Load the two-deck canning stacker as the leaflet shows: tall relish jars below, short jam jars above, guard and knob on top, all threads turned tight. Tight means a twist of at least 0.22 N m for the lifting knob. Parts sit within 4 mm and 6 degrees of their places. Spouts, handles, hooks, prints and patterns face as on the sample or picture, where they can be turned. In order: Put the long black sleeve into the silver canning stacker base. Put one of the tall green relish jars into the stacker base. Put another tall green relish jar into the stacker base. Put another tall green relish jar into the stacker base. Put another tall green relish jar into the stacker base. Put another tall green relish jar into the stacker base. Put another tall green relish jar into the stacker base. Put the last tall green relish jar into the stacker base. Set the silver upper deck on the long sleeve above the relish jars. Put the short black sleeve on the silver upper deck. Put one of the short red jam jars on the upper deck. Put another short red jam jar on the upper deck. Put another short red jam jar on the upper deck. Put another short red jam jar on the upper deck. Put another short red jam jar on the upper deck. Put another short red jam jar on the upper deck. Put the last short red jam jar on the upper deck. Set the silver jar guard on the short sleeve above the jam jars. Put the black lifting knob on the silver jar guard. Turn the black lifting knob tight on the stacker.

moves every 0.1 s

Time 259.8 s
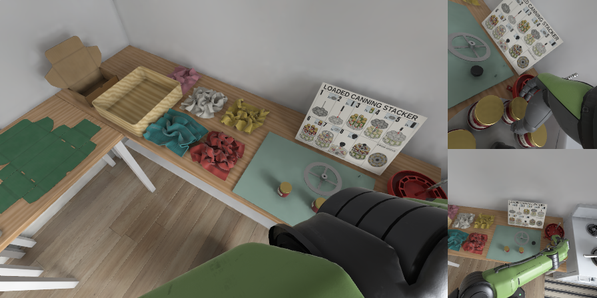C557 R673678296510599490516509598059t515510625i524584626m506583626r490540566e613583259 E475557

R499483501501483500500
R496482504501483501500
R487486516502485503500
R478493528504489506500
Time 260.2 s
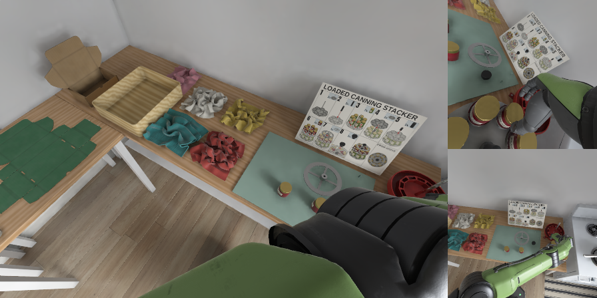C557 R671672299510599494493507600060t515509625i524584626m506584626r490540566e614582262 E475557

R471507535505497507500
R470518534504506506500
R472528525502513504500
R475532516500517502500
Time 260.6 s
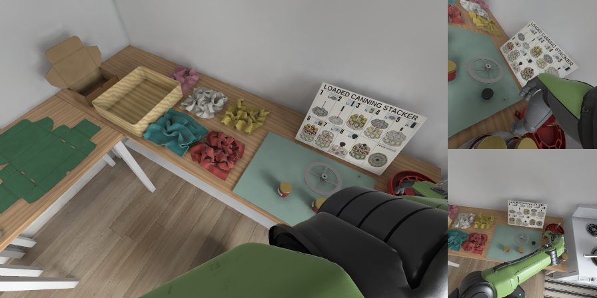C557 R659678312502600499497501600060t515509625i524584626m506584626r490540566e614583263 E475557

R479532509499519500500
R482529505499519499500
R484525503499519498500
R485523502499519498500
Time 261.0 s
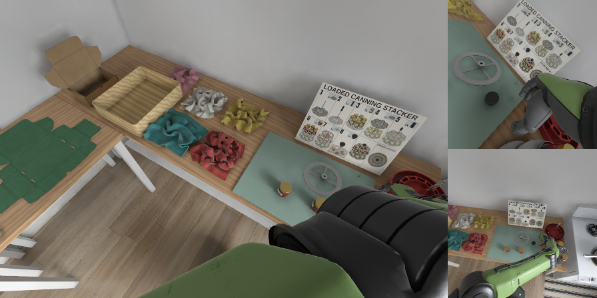C557 R651691315502600497524503597060t515509625i524584626m506584626r490540566e612587261 E475557

R485519501500519498500
R485516500500519498500
R484513500500519497500
R484511500500519497500
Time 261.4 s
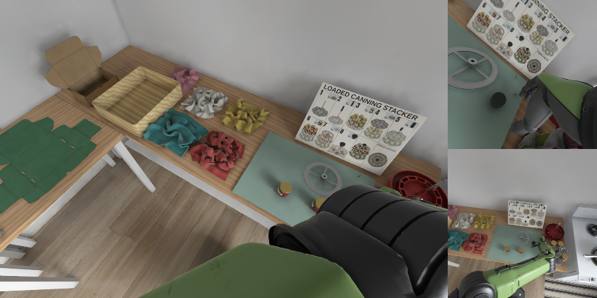C557 R645698315504600495550502587060t515509625i524584626m506584626r490540566e610591258 E475557

R483507501500519497500
R483504501501519497500
R482502500501519497500
R481501499502518497500
